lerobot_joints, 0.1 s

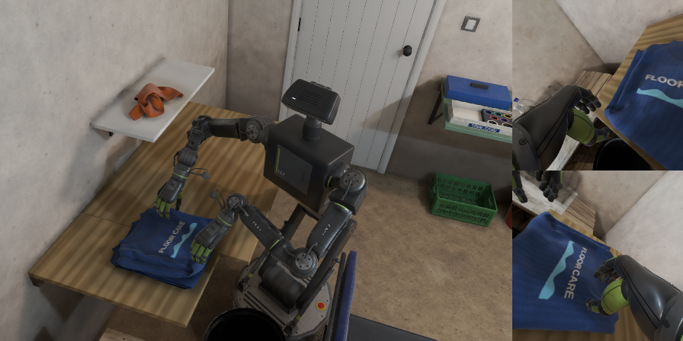R joints 14 67 -16 127 50 -65 30, 435 -294 118, 10 1 -100, 97 24 10, 44, tips 15 17 125, 21 77 126, 4 77 125, -13 77 121, -28 78 110. L joints 62 10 -73 106 18 -99 74, 486 -52 134, 17 -1 -98, -98 5 -17, 44, tips 15 -17 125, 21 -76 125, 4 -76 126, -13 -77 122, -28 -78 109. Torso joints 411. Base. Camera 1083 674 1327, -58 -50 -65, -70 71 7
{"right_j1.pos": 13.5, "right_j2.pos": 67.0, "right_j3.pos": -16.2, "right_j4.pos": 127.4, "right_j5.pos": 50.3, "right_j6.pos": -64.8, "right_j7.pos": 29.9, "right_grip.pos": 46, "right_thumb_x.pos": 14.7, "right_thumb_y.pos": 17.4, "right_thumb_z.pos": 124.6, "right_index_x.pos": 21.4, "right_index_y.pos": 76.8, "right_index_z.pos": 125.7, "right_middle_x.pos": 4.2, "right_middle_y.pos": 76.6, "right_middle_z.pos": 124.9, "right_ring_x.pos": -12.7, "right_ring_y.pos": 76.9, "right_ring_z.pos": 121.5, "right_little_x.pos": -27.8, "right_little_y.pos": 78.2, "right_little_z.pos": 109.6, "left_j1.pos": 62.4, "left_j2.pos": 9.6, "left_j3.pos": -73.0, "left_j4.pos": 105.9, "left_j5.pos": 18.4, "left_j6.pos": -98.6, "left_j7.pos": 73.8, "left_grip.pos": 46, "left_thumb_x.pos": 15.1, "left_thumb_y.pos": -17.4, "left_thumb_z.pos": 124.5, "left_index_x.pos": 20.8, "left_index_y.pos": -76.5, "left_index_z.pos": 125.1, "left_middle_x.pos": 4.0, "left_middle_y.pos": -76.4, "left_middle_z.pos": 125.5, "left_ring_x.pos": -12.6, "left_ring_y.pos": -77.0, "left_ring_z.pos": 121.6, "left_little_x.pos": -27.8, "left_little_y.pos": -78.5, "left_little_z.pos": 109.1, "t1.pos": 410.8, "forward.pos": 0.0, "left.pos": 0.0, "turn_left.pos": 0.0}

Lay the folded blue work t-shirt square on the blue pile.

{"right_j1.pos": 13.5, "right_j2.pos": 67.1, "right_j3.pos": -16.1, "right_j4.pos": 127.4, "right_j5.pos": 50.4, "right_j6.pos": -64.8, "right_j7.pos": 29.9, "right_grip.pos": 46, "right_thumb_x.pos": 14.8, "right_thumb_y.pos": 17.4, "right_thumb_z.pos": 124.6, "right_index_x.pos": 21.5, "right_index_y.pos": 76.7, "right_index_z.pos": 125.8, "right_middle_x.pos": 4.2, "right_middle_y.pos": 76.7, "right_middle_z.pos": 124.9, "right_ring_x.pos": -12.7, "right_ring_y.pos": 77.3, "right_ring_z.pos": 121.3, "right_little_x.pos": -27.9, "right_little_y.pos": 78.3, "right_little_z.pos": 109.6, "left_j1.pos": 63.1, "left_j2.pos": 7.9, "left_j3.pos": -72.4, "left_j4.pos": 99.6, "left_j5.pos": 18.4, "left_j6.pos": -94.7, "left_j7.pos": 72.0, "left_grip.pos": 46, "left_thumb_x.pos": 15.2, "left_thumb_y.pos": -17.1, "left_thumb_z.pos": 124.5, "left_index_x.pos": 20.8, "left_index_y.pos": -76.6, "left_index_z.pos": 125.1, "left_middle_x.pos": 4.0, "left_middle_y.pos": -76.5, "left_middle_z.pos": 125.5, "left_ring_x.pos": -12.5, "left_ring_y.pos": -77.1, "left_ring_z.pos": 121.5, "left_little_x.pos": -27.8, "left_little_y.pos": -78.7, "left_little_z.pos": 109.1, "t1.pos": 410.8, "forward.pos": 0.1, "left.pos": 0.1, "turn_left.pos": 0.0}
